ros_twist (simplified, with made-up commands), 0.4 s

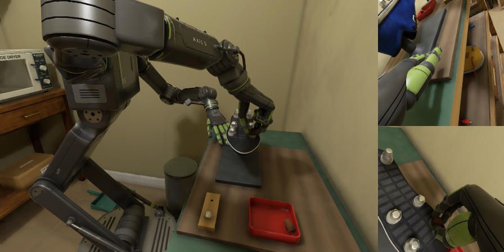R 512 -234 167, 0 0 -100, 97 23 0, 8, tips 14 35 123, 25 59 126, 6 57 124, -10 42 57, -22 42 51. L 431 38 -4, 5 -15 -99, -31 94 -16, 28, tips 56 -104 74, 26 -140 101, 4 -153 102, -18 -145 97, -40 -123 85. Base. Camera 363 -771 400, -5 92 -38, 100 5 -2

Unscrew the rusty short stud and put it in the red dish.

right_twist: {linear: {x: 0.001, y: -0.001, z: 0.002}, angular: {x: 0.00, y: 0.00, z: 1.32}}
right_gripper: {position: 0.000}
right_thumb: {thumb_x: 0.001, thumb_y: -0.006, thumb_z: 0.003}
right_index: {index_x: -0.001, index_y: -0.003, index_z: -0.001}
right_middle: {middle_x: 0.000, middle_y: 0.000, middle_z: 0.000}
right_ring: {ring_x: -0.002, ring_y: 0.002, ring_z: -0.002}
right_little: {little_x: 0.000, little_y: 0.000, little_z: 0.000}
left_twist: {linear: {x: 0.000, y: 0.000, z: 0.000}, angular: {x: 0.00, y: 0.00, z: 0.00}}
left_gripper: {position: 0.013}
left_thumb: {thumb_x: 0.000, thumb_y: 0.000, thumb_z: 0.000}
left_index: {index_x: 0.000, index_y: 0.000, index_z: 0.000}
left_middle: {middle_x: 0.000, middle_y: 0.000, middle_z: 0.000}
left_ring: {ring_x: 0.000, ring_y: 0.000, ring_z: 0.000}
left_little: {little_x: 0.000, little_y: 0.000, little_z: 0.000}
cmd_vel: {linear: {x: 0.000, y: 0.000}, angular: {z: 0.000}}
